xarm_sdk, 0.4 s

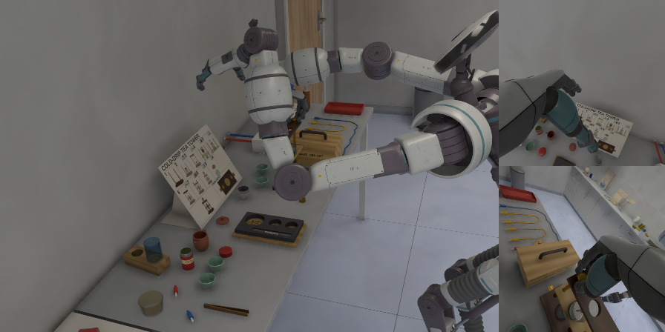R 856 49 275, 0 1 -100, -48 -88 -1, 18, tips 21 36 154, 34 73 155, 9 76 154. L 755 506 603, 54 -33 -77, -53 -85 0, 119, tips 21 14 152, 30 -130 154, 6 -130 154. Base. Camera -613 1602 1189, 67 -58 -47, -68 -72 -8
right.set_servo_cartesian([856.4, 48.9, 275.2, -179.7, 0.0, -28.6])
right.set_gripper_position(128)
right.move_thumb(20.8, 36.2, 153.6)
right.move_index(33.7, 72.9, 154.6)
right.move_middle(9.4, 76.2, 154.3)
left.set_servo_cartesian([755.3, 506.0, 602.9, 179.9, -39.4, -31.7])
left.set_gripper_position(850)
left.move_thumb(21.4, 13.5, 151.9)
left.move_index(29.9, -129.6, 153.6)
left.move_middle(5.8, -130.1, 154.5)
base.move(0.0, 0.0, 0.0)

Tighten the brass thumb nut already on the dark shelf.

right.set_servo_cartesian([854.7, 50.5, 275.2, -179.8, 0.5, -26.3])
right.set_gripper_position(143)
right.move_thumb(20.9, 35.2, 153.6)
right.move_index(33.7, 74.0, 154.6)
right.move_middle(9.3, 77.3, 154.4)
left.set_servo_cartesian([755.1, 506.3, 602.8, 179.9, -39.4, -31.7])
base.move(0.1, 0.1, 0.0)
